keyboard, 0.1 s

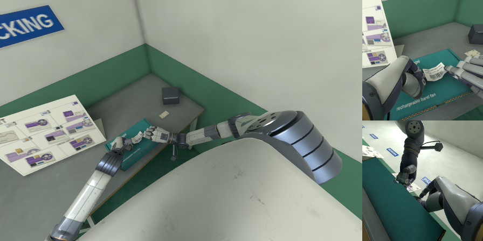R -206 624 321, -91 26 33, -36 -89 -28, 0, tips 16 37 124, 16 57 125, 7 44 67, -10 42 59, -22 40 54. L -271 646 279, 31 88 36, 69 5 -72, 0, tips 21 -44 80, 19 -38 120, 6 -44 74, -10 -40 66, -22 -39 60. Base. Camera 1517, 0 83 56, 100 0 0

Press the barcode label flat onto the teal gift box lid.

L> index 0 -1 0
